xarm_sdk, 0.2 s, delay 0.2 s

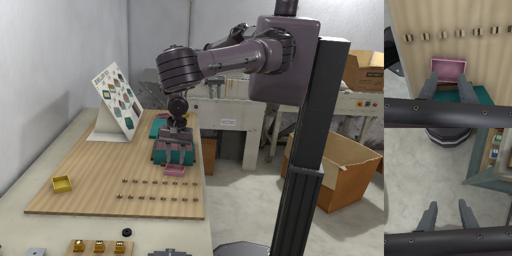R 360 -636 73, -16 25 -96, 84 55 0, 38. L 353 182 68, 0 0 -100, 100 10 0, 36. Base. Camera 85 1108 592, 21 -90 -38, -97 -25 6
right.set_servo_cartesian([359.7, -635.9, 72.8, 180.0, -17.1, 123.2])
right.set_gripper_position(290)
left.set_servo_cartesian([353.3, 182.3, 67.7, 179.9, 0.2, 95.7])
left.set_gripper_position(275)
base.move(0.0, 0.0, 0.0)

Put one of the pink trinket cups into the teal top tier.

right.set_servo_cartesian([360.0, -636.0, 72.6, 180.0, -17.1, 123.2])
left.set_servo_cartesian([353.3, 182.2, 32.1, 180.2, 0.0, 95.7])
left.set_gripper_position(375)
base.move(-0.1, -0.2, 0.0)
